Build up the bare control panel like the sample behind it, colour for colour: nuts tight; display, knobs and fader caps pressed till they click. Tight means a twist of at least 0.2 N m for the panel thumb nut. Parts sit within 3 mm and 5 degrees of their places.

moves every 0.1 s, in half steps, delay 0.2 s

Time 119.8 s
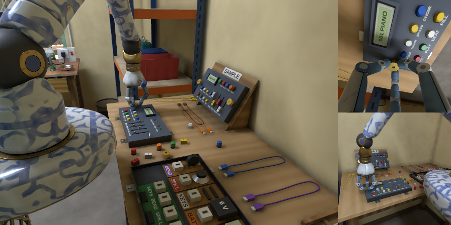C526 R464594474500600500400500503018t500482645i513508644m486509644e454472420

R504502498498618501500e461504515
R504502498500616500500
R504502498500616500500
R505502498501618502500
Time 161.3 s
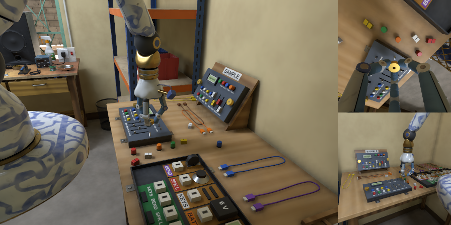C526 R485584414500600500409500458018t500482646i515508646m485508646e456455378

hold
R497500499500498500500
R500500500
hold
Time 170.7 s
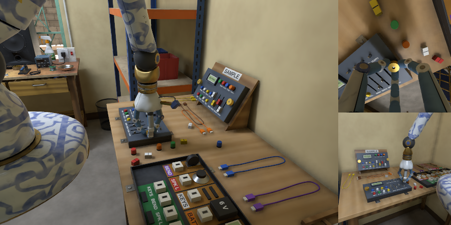C526 R484595414500600500427500432018t500481646i513508645m486509646e464462378

R503498501501612502500t500513494i486491492m515490491
R502498499500612500500t500515493i484490490m517488489
R502498499500612500500t500516492i482488489m519487487e470496531
R502498499500614500500
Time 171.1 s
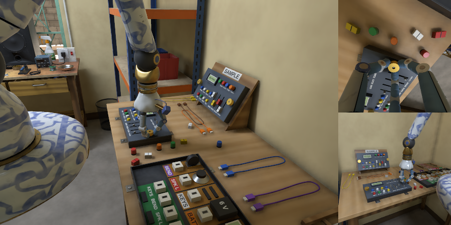C526 R484595414499600500400499492018t500481646i513509645m486509646e461461382

R504498498500614500500i483488489
R504498498501612502500
R504498498501612502500
R503498497500614500500
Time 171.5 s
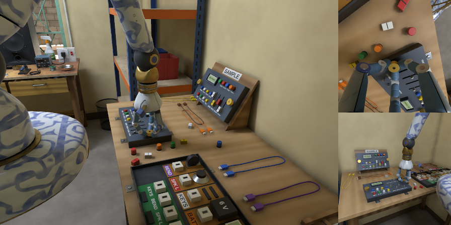C526 R484595414500600500429500570017t500482646i513509645m486510646e455461388

R503498497498612501500e468504532
R503498497501612502500
R501498497500612500500
R501498497500612500500
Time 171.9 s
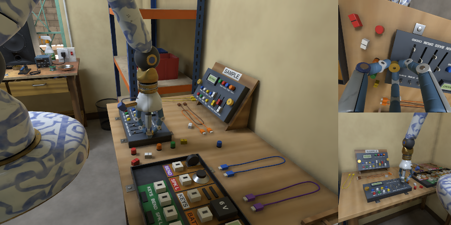C526 R485595414500600500507500600018t500482645i513509646m487510646e450461394

R501498497501612502500
R501498497501614502500m517485488e468512532
R502498499498614501500
R502498499498612501500
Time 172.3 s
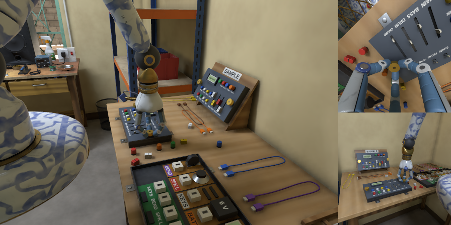C526 R485595414500600501580500561017t500482646i513509646m487510646e444463399

R502498499500612500500
R502498499500612500500
R500496500500614500500
R500496500500612500500i484489489m519488488e467522530
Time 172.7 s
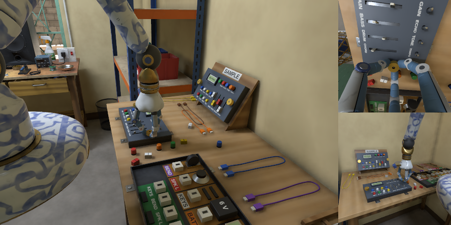C526 R485595414500600500598500479017t500481646i513508645m486508646e438467406

R501498502500612500500
R503498501500614500500
R503496503500614500500
R503496503500612500500e472526526
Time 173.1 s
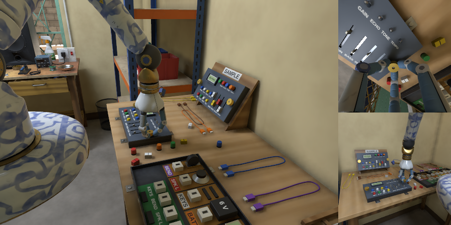C526 R485595414500600500549500413017t500481646i512509645m485508646e431471413

R503498503500612500500t500516492i486487490
R503496503499584498500t500508496i493493495m511493494
R506492504499534498500t500499500i500499500m500499500
R505490502500476500500t500498500i500499500m499499500
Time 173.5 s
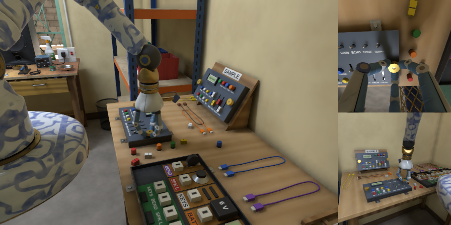C526 R485595414499600500466500406017t500482646i512510645m485509646e426477418

R504490500500422500500t500497500i501499499m499498499
R500494500500392500500t500496500i501500499m500499498e518474477
R500498500500382500500t500498500i501500499
R499500498500382500500
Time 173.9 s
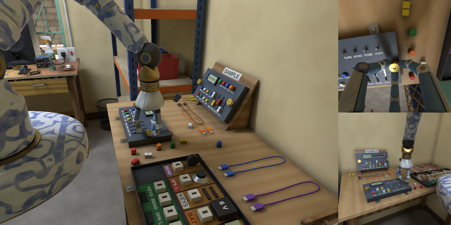C526 R486593415500600500476500403023t500481645i513511646m481511648e427475417

R499500498502384499500e526476475
R497500499500384500500
R498500501499384498500t500500501i504501501m499501501
R500498500500384500500
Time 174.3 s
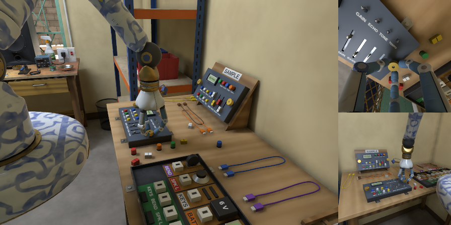C526 R486593414500600500560500420024t500479645i514511645m482511646e432469411

R499498498500384500500t500499501i504501501
R500500500500384500500m499500500
R500500500500382500500e527486473
R500498500500384500500i501500500
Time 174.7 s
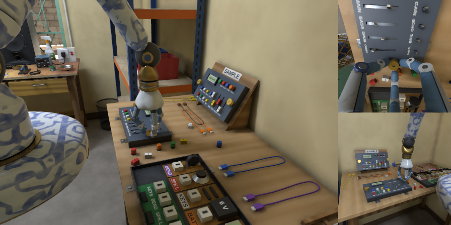C526 R485593414500600500600500496028t500478646i518512646m481512647e438465405

R497500499500386500500
R499500498500384500500t500499500i501500500
R499500498500384500500
R500500500500384500500
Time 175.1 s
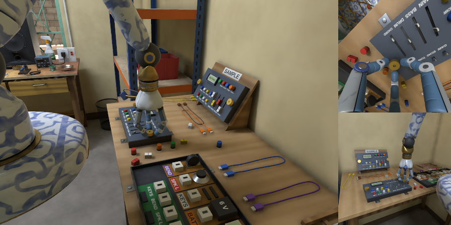C526 R485593414500600500566500575029t500478647i519512646m480512647e444462398

R500498500499386498500e521494478
R500498500499386498500
R497500499500384500500
R497500499500384500500
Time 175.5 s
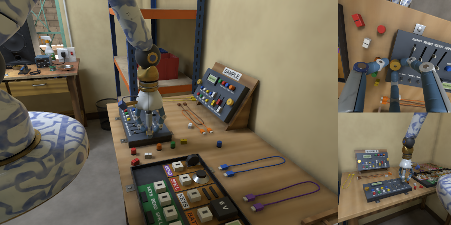C526 R485593414500600500484500599030t500477647i519512646m480512647e450460392

R499500498500384500500
R499500498500384500500e522502475
R500500500500384500500
R498500501499386498500
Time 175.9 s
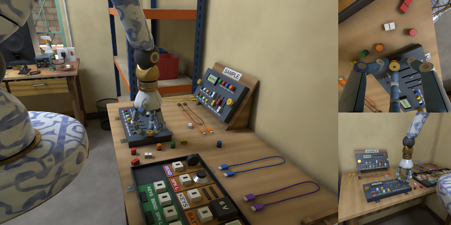C526 R484593414500600500414500550030t500477647i519512646m480512647e456460386

R499500498501386497500
R499502498500398500500t500502499i499499499m503498499
R499504498500424500500t500507497i492495496m509495496
R498506501500454500500t500505500i497498501m504498500
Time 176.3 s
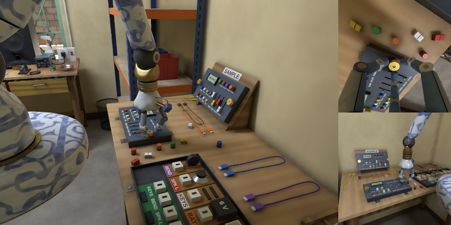C526 R484594414500600500406500465030t500477647i519512646m480512647e461460380

R498506501500480500500t500498501i495497502m502499501
Rt500501500i501500501m501500500
Rt500508496i492495494m509495494
Rt500512494i488493491m513493492
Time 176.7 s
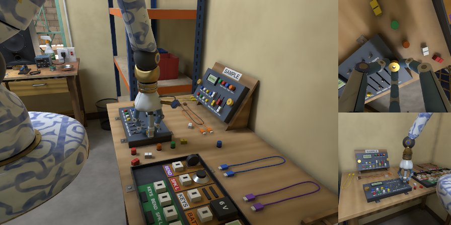C526 R484595414500600500427500431022t500479647i516509646m484509646e464462378

Rt500511495i488494493m511493494
Rt500511496i487493494m512493495
R499498498500526500500t500512495i487493493m512492494
R500498500500572500500
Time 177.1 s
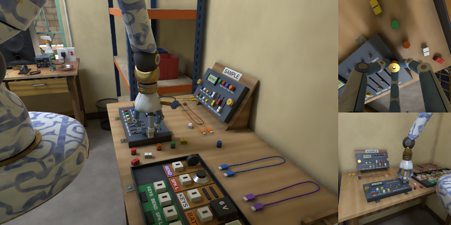C526 R484595414500600500427500432019t500481645i515508645m486508645e464462378

R500498500501602502500i486493492m513491493
R502498499501612502500t500514494i484492491m515490492
R502498499500612500500t500515493i482491489m517489490
R502498499500612500500t500515493i482491489m518488489
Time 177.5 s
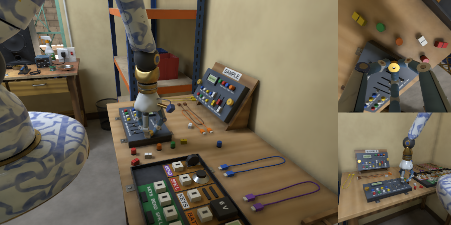C526 R484595414500600500404500471019t500481646i515508645m486509645e462461380

R502498499500612500500i481491489e473498532
R502498499499612503500m517487489
R502498499501614502500
R502498499500614500500
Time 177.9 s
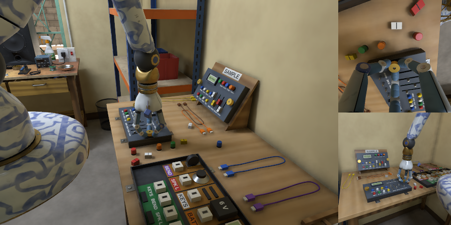C526 R484595414500600500415500553018t500482645i514508645m486510646e457461386

R502498499500612500500
R502498499501610502500e470506531
R502498499501612502500i480491488
R502498499498614501500
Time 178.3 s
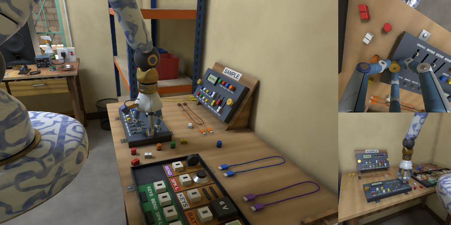C526 R484595414500600500485500599018t500483645i515508645m486510646e452461392

R504498498498612501500
R504498498500612500500
R504498498500612500500
R502498499501612502500i479492487m515487489
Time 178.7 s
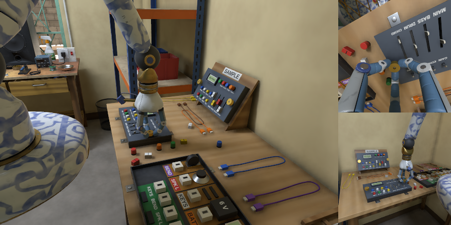C526 R485595414500600500565500576018t500482645i515508645m486509646e445463399

R502498499500612500500
R502498499500612500500
R502498499500612500500e467518530
R502498499500612500500
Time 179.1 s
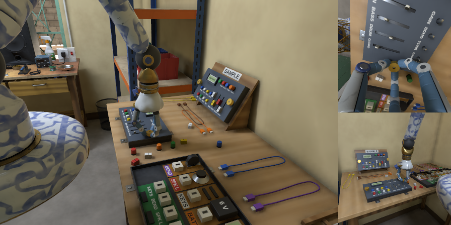C526 R485595414500600500600500500018t500481646i514508645m486508645e439465405

R502498499500612500500
R502498499500612500500t500515492i482492488m518489489
R502496499500614500500e469524529
R503498501500612500500
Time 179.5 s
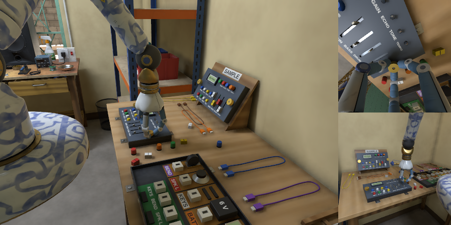C526 R485595414500600500566500425018t500482646i512509644m484508646e433470411

R503498501500612500500i484491489m519489489
R503496501500614500500
R503496501500584500500t500507497i492495495m510494495e477520517
R503492501499532498500t500499500i499500500m500499500
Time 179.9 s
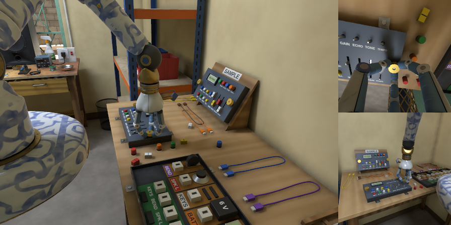C526 R485595414499600500486500401018t500483645i512510644m483509646e428475416

R501490502499474498500t500498501i501500500m499499500
R500490500500422500500t500497500m499498499
R499494498500392500500t500497500i500500499
R499498498500384500500
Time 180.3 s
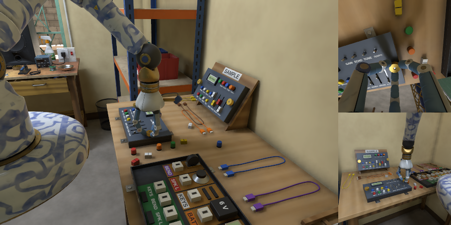C526 R486594415500600500459500409021t500483645i513511645m481511647e425477418

R500500500499384498500t500499500e522478477
R500500500499384498500
R497498499500384500500t500501500
R499498498500382500500
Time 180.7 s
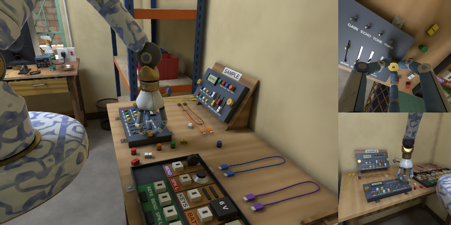C526 R486593415500600500541500409023t500480645i513510644m480510646e430470412

R499500498500384500500e528482474
R497500499500384500500
R500500500500384500500
R502500499500384500500
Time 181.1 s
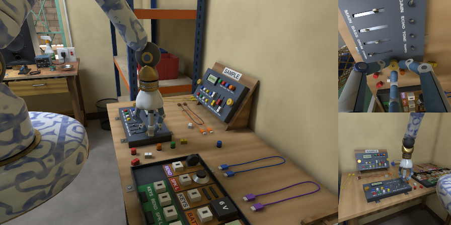C526 R485593414500600500597500474023t500480645i513510644m481510646e436466406

R500500500499384498500i501500500
R499500498499384498500
R499500498500384500500t500502499e523492474
R499500498500384500500t500502500i500499500
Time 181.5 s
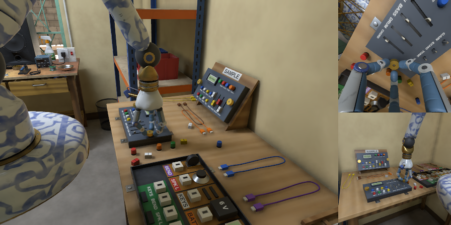C526 R485593414500600500581500559023t500480645i514511644m481510646e443462399

R498500501500386500500i500498500
R499500498499384498500
R499500498499384498500i499498500
R500500500500386500500
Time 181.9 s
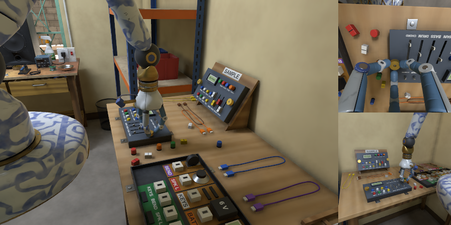C526 R485593414500600500506500600023t500482645i514511644m481510646e449460393

R500500500500384500500
R500500500499384498500t500500499i499498499
R497500499499384498500e520500480
R499500498500386500500
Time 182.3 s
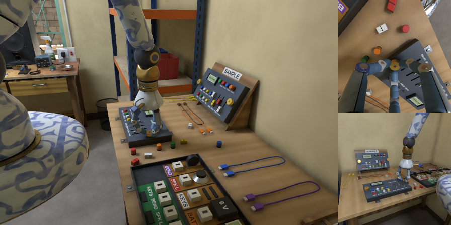C526 R484593414500600500427500568022t500482645i514511645m481510646e455460387

R500502500500386500500
R499502498499384498500i499500500
R497502499499398498500t500499501i502499501m503499499
R498506501500422500500t500506498i494494497m512495495
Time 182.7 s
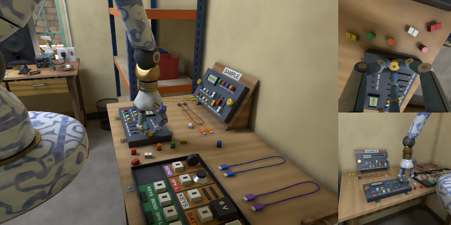C526 R484593414500600500401500487022t500481645i514510644m481510646e460460381

R498508501500452500500t500513494i486490492m519491490
R500506500t500515493i483490490m518491490
R500506500t500513494m516492491
hold
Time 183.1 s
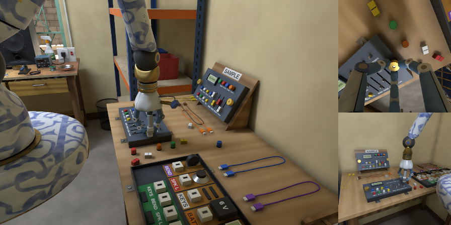C526 R484594414500600500426500433019t500481645i514509644m485508644e464462377

Ri485489491
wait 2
R500504500501548502500
R500504500501596502500
R500504500501614502500
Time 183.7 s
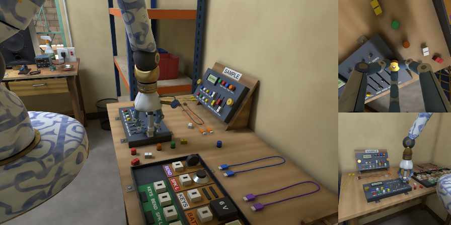C526 R484595414500600500424500435018t500482645i513509644m485508644e465462377

R502504499501616502500
R502504499501618502500
R502504499498618501500e470500535
R502504499498616501500
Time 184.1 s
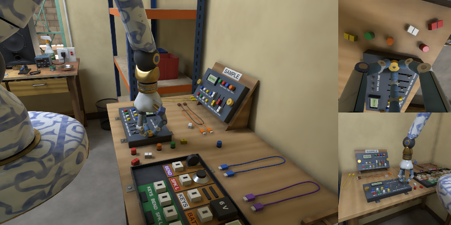C526 R484595414500600501401500511018t500482645i513509644m485508644e461461382

R502504499500616500500
R503504497501618502500
R503504497501618502500
R501504497500616500500e472506535
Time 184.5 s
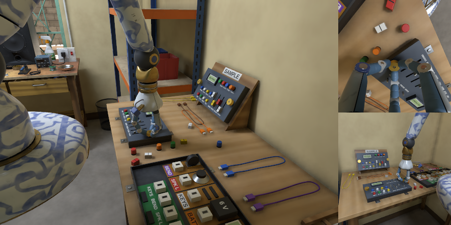C526 R484594414500600500444500583018t500482645i513509644m485508644e455461388

R502504499500616500500
R502502499501618502500
R502502499501618502500
R502504499500618500500i484488490m515491492
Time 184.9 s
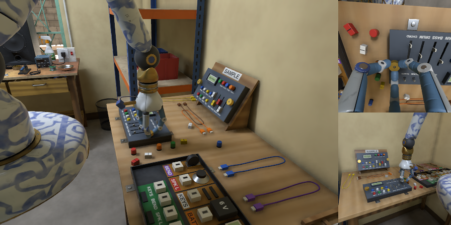C526 R485594414500600500526500597018t500482644i514509644m485508644e449461394

R502502499500616500500e470514535
R502502499500616500500
R502504499500616500500
R503502501500616500500
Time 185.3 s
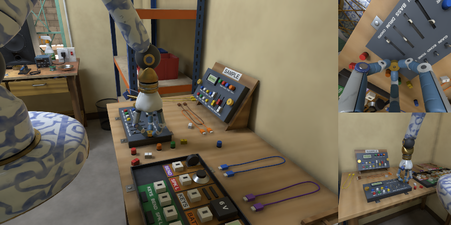C526 R485594414500600500590500544018t500482645i514509644m485508644e443463400

R503502501500616500500
R503502501500618500500e468524532
R503502501500618500500
R503502503500616500500i483490490
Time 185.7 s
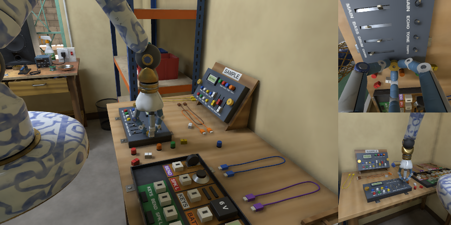C526 R485594414500600500592500461018t500481645i514508644m485508644e438466407

R503502503502616499500
R503502503501618497500e470528531
R505502502499618498500
R506502504500616500500
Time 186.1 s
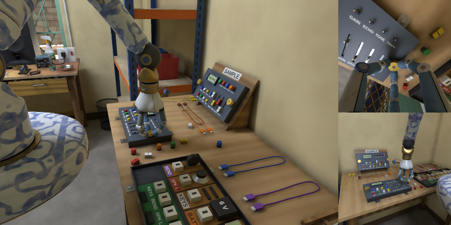C526 R485594414499600500530500405018t500481645i513509644m484507645e432471412

R506502504502608499500t500510495i489491493m513494494
R506498504499564498500t500503499i496497498m505498498
R506494504499510498500t500499500i501499500m500499500e491506504
R505492502501452497500t500498500i501499500m500499500
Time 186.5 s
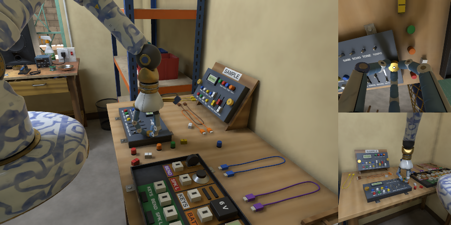C526 R485594414499600500455500411018t500482645i512510644m484508645e426476417

R505492502502406499500m501499499
R503494501502388499500e521472478
R501496502502384499500t500501500
R500498500501384497500m503500499
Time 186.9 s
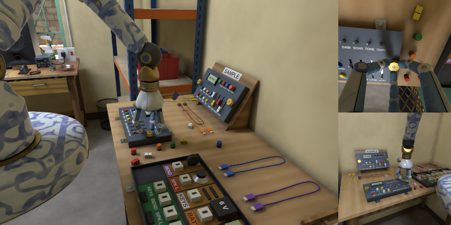C526 R486593414499600500499500400022t500480645i514510644m481508646e428474415

R502500499499384498500m503500499
R500500500500384500500
R498500501500384500500m501500500e527482473
R499500498500384500500
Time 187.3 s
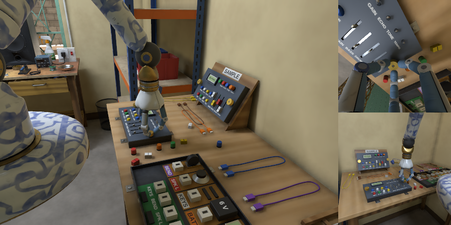C526 R485593414500600500576500435020t500481645i514509644m483508645e433468410

R500500500500384500500
R500500500500384500500
R499500498500384500500m499500500
R499500498500384500500e526490475
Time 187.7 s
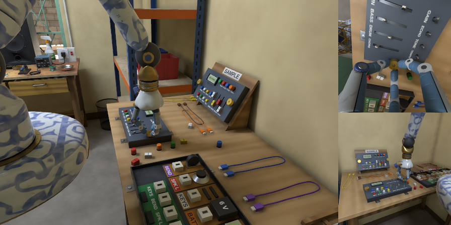C526 R485593415500600500598500518020t500480645i514509644m484508645e439464403

R500500500500384500500t500501500
R498500501499384498500
R499500498499384498500
R499500498500384500500
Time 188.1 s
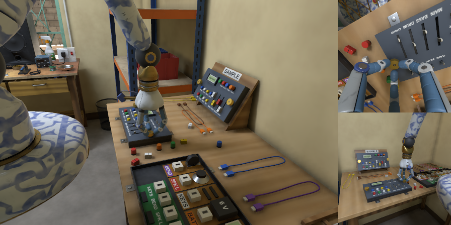C526 R485593414500600500548500588020t500481645i513510644m483508645e445461397

R499502498500386500500
R499502498500386500500
R500500500499384498500i500498499e521498478
R500500500499384498500
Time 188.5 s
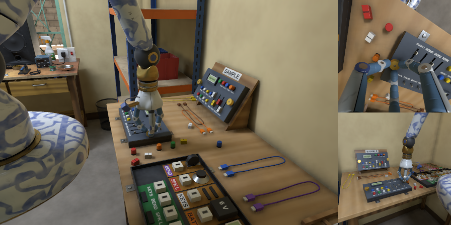C526 R484593414500600500463500593020t500481645i513510644m483508645e452460390

R499500498500386500500i499497499
R499500498500386500500
R499502498499384498500t500499500
R497502499499384498500m501500500e521504478
